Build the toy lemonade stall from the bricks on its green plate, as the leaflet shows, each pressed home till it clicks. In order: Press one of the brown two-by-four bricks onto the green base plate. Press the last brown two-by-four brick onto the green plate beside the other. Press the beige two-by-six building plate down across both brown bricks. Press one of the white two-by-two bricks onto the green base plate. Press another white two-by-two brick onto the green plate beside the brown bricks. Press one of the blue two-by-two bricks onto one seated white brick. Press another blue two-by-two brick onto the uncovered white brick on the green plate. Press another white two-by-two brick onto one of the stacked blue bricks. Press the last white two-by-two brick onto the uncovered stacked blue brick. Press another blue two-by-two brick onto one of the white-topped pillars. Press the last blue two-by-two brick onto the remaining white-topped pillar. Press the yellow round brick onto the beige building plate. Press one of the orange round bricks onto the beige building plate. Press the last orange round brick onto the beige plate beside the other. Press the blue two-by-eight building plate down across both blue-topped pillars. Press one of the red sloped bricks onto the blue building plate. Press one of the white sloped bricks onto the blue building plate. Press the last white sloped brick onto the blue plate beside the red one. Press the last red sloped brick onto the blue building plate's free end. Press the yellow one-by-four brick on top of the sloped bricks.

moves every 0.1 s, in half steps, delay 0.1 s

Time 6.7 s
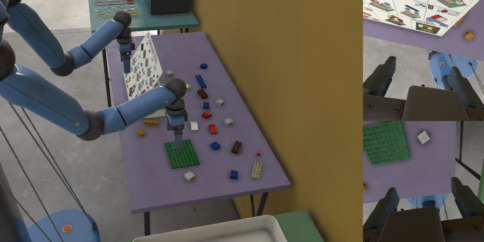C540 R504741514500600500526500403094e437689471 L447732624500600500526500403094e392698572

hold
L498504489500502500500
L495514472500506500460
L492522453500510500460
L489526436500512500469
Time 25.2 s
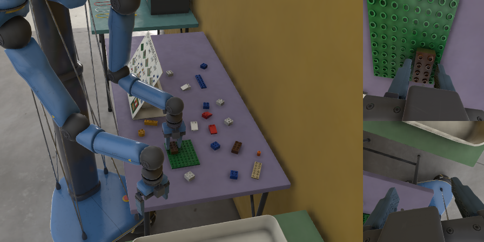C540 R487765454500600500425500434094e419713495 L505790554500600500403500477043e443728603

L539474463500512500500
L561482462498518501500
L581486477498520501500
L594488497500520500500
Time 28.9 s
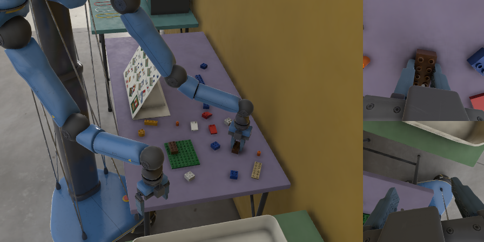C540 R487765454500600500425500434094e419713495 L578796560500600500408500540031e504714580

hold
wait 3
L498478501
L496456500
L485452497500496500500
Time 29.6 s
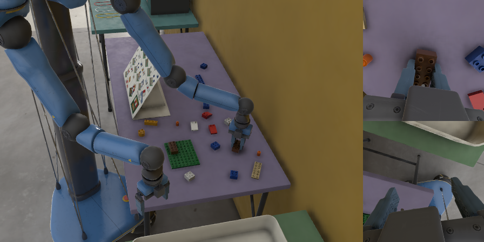C540 R488765454500600500425500434094e419713495 L578792560500600500408500540031e502715580

L467456490500492500500
L443466483500484500500
L420476475501478502500
L405482472501476502500
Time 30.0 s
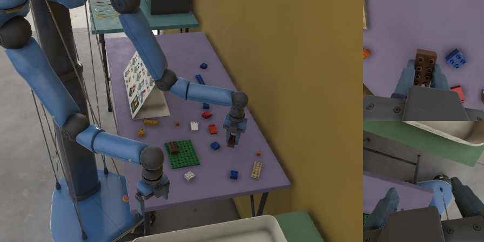C540 R487765454500600500425500434094e419713495 L566784556500600500404500529031e490722582

L400486470498474501500
L397490469498472501500
L395494470499472503500
L397500469499472503500
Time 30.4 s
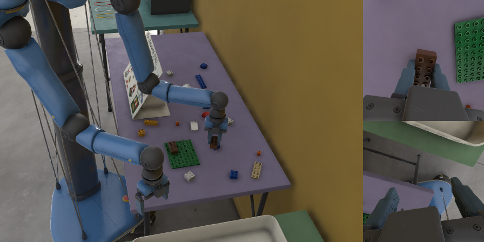C540 R487765454500600500425500434094e419713495 L541781549500600500400500506031e472728585

L397506469501472502500
L397510469501472502500
L402514471498474501500
L413516474498476501500
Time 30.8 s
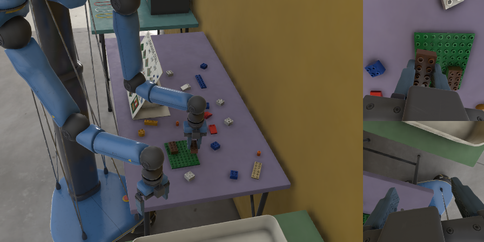C540 R487765454500600500425500434094e419713495 L521783543500600500401500488031e458730591

L430518479498480501500
L449518485499486503500
L467514490501492502500
L484508495500496500500
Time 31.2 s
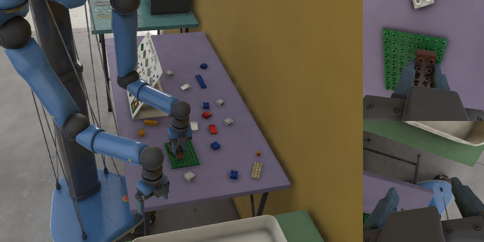C540 R487765454500600500425500434094e419713495 L510786540500600500403500476031e453729596

hold
hold
hold
L498506501
L497516499
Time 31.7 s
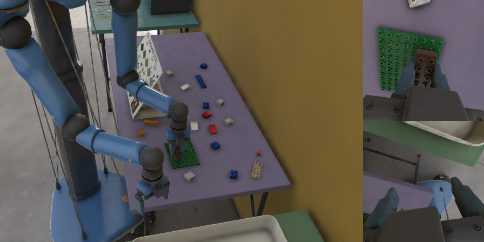C540 R487765454500600500425500434094e419713495 L509787539500600500403500476031e452729596

L497522499
L498522501
L499520503
L500514504
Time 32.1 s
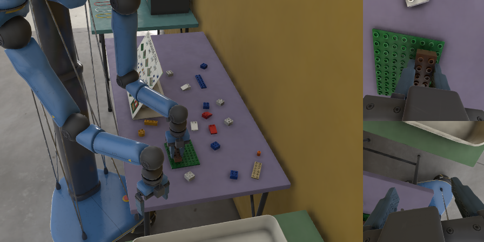C540 R487765454500600500425500434094e419713495 L508792539500600500403500476031e452729596

L500510504
L499506503
L500506500
L500506500
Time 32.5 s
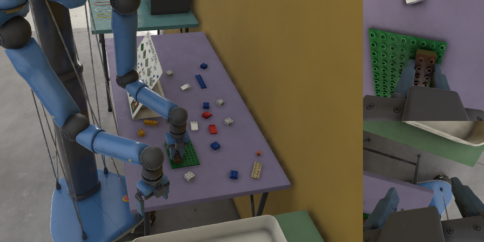C540 R487765454500600500425500434094e419713495 L508794540500600500403500476031e452729596

L500506500
L500510500
L500516500
L500522500
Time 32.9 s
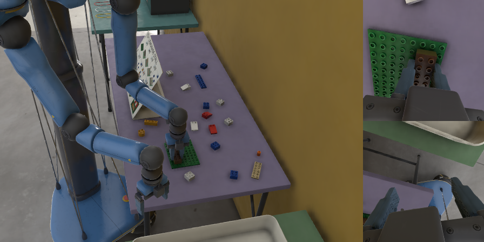C540 R487765454500600500425500434094e419713495 L508794540500600500403500476031e452729596

L500526500
L500526500
hold
L500522500
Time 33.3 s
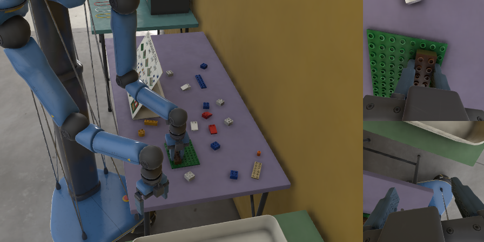C540 R487765454500600500425500434094e419713495 L509795540500600500403500476031e452729596

L500516500
L500508500
L500506500
hold
hold
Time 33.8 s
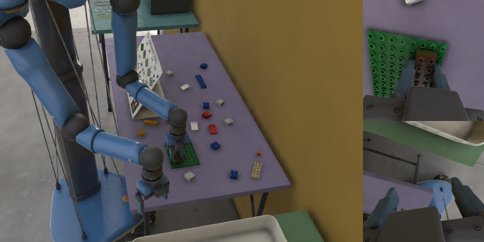C540 R487765454500600500425500434094e419713495 L509795540500600500403500476031e452730596

L498506501501500502512
hold
hold
hold
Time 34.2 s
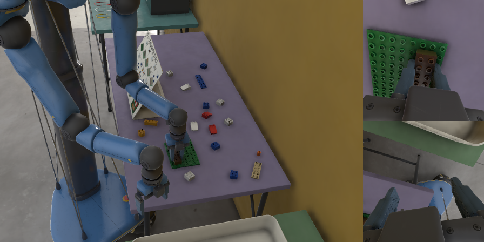C540 R487765454500600500425500434094e419713495 L509795540500600500403500476031e452729596

hold
hold
hold
hold
R480494509 L502478499
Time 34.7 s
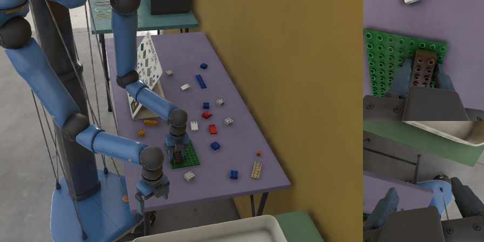C540 R487765454500600500425500434094e419713495 L508796540500600500403500476043e452729596

R456488519 L506458499500502500507
R433484527 L520454498500504500500
R418482533 L538456495500506500500
R408488536 L561458490500510500500
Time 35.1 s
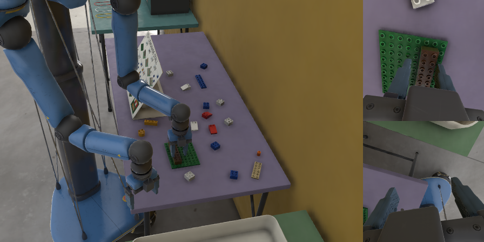C540 R474762460500600500425500434094e407721501 L513786539500600500402500478050e455730594

R405498538 L580462489500516500500
R405512540 L591464487500518500500
R404522541 L594462485500516500500
R401520540 L593460486502516499500
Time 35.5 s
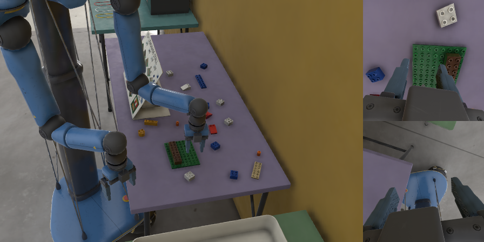C540 R452763468500600500425500434094e389728512 L533778536499600499400499491050e469728583

R401514540 L592460489501518497500
R401508540 L594460488499518498500
R402500542 L593460486500516500500
R404494541 L593460486500516500500
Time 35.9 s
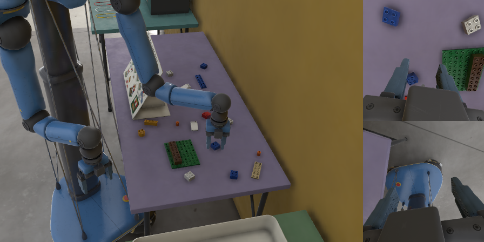C540 R430765478501600500425500434094e370729525 L554769533499600500400499504050e486722574

R403490539 L593460486500516500500
R403482539 L593460486499516498500
R407478539 L594460488501518497500
R421480534 L591460487501518497500
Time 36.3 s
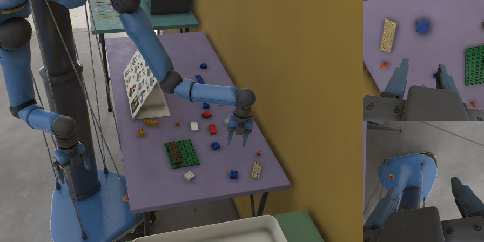C540 R409761486501600500425500434094e355725542 L575760531499600500402499518050e505711567

R433486527 L586462487499516498500
R449494519 L577468490500514500500
R466500514 L563472491500510500500
R485502506 L546480493499508498500
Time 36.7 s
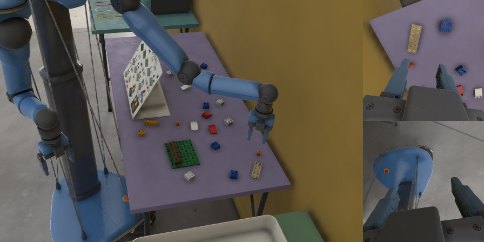C540 R397759491500600500425500434094e351720554 L592753528499600500404499528050e520695562

R496500500 L531486495499506498500
L516492496
hold
hold
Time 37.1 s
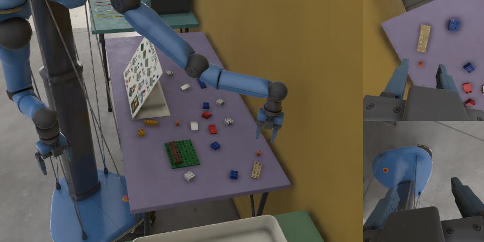C540 R396759491500600500425500434094e351720554 L596751527499600500405499531050e524689561

hold
hold
R498502501 L498502501
R498512501e500512500 L498512501e500512500
R500526500e500526500 L500524500e500526500
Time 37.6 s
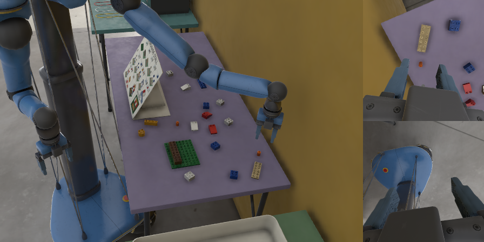C540 R396760491500600500425500434094e351721554 L596752528500600500405500531050e524690561

R500536500e500538500 L500536500e500536500
R500544500e498540501 L502544499e500540500
R500550500e498540501 L500552500e500540500
R500546500e498538501 L500544500e500540500
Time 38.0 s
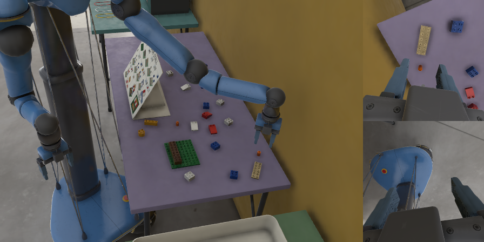C540 R396769491500600500425500434094e351730554 L596761528499600500405500531050e524699561

R500540500e500540500 L500538500e500540500
R500538500e500540500 L500538500e500540500
R500538500e500540500 L500540500e500540500
R500538500e500540500 L500538500e500540500
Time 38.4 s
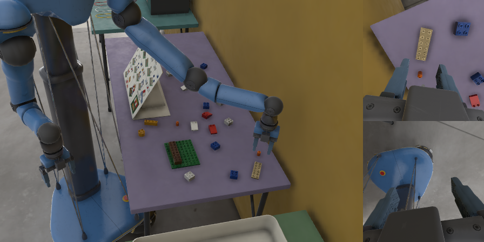C540 R396779491500600500425500434094e351739554 L596770528500600500405500531050e524708561

R500538500e500540500 L500538500e500540500
R500540500e500540500 L500540500e500540500
R498540501e500540500 L500540500e500540500
R498540501e500540500 L500538500e500542500
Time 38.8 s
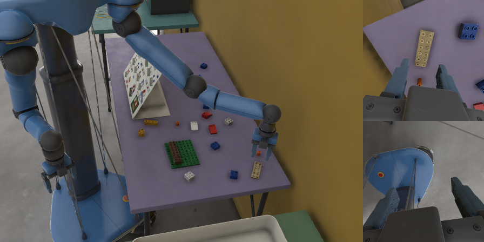C540 R396788491500600500425500434094e351748554 L596780527500600500405500531050e524717561

R500540500e500540500 L498540501e500542500
R500534500e499540498 L498536501e498540501
R500524500e503540496 L500524500e500540500
R500512500e501526497 L500510500e500524500
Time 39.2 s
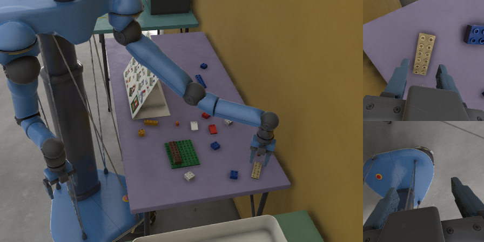C540 R396796491500600500425500434094e351757554 L596788528499600500405500531050e524726561

L500502500
hold
hold
hold
